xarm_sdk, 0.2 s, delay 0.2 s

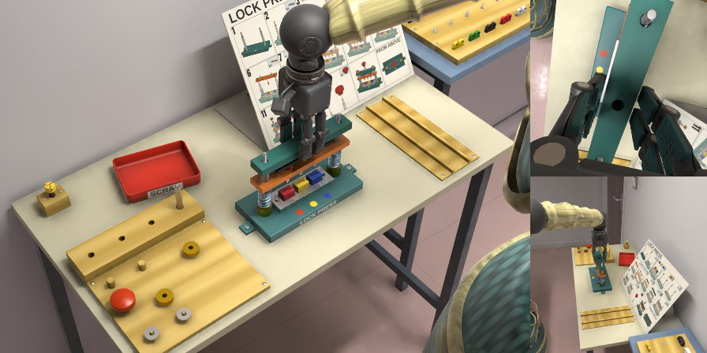R 694 -180 155, 0 0 -100, 100 0 0, 42. Base. Camera -97 509 1117, 56 -43 -71, -61 -79 0
arm.set_servo_cartesian([694.3, -179.6, 155.3, 180.0, 0.2, 90.0])
arm.set_gripper_position(316)
base.move(0.0, 0.0, 0.0)

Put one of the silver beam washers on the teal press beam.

arm.set_servo_cartesian([693.3, -178.1, 171.1, 179.9, 0.2, 90.0])
